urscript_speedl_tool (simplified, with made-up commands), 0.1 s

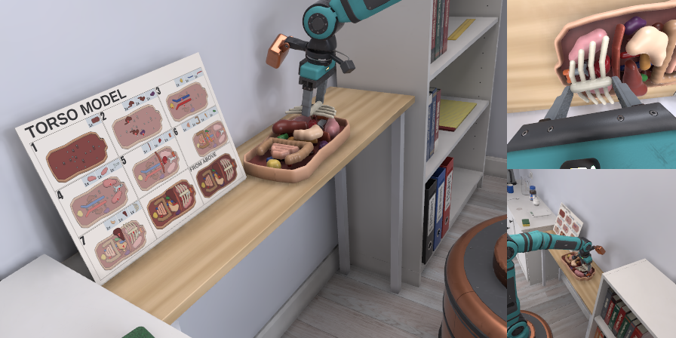R 96 458 1174, -17 98 11, -52 0 -85, 72. Camera 1292, -6 47 88, 99 13 0

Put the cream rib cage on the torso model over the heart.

speedl(in_tool([0.000, 0.000, 0.000, 0.00, 0.00, 0.00]), a=5)
rq_move(91)
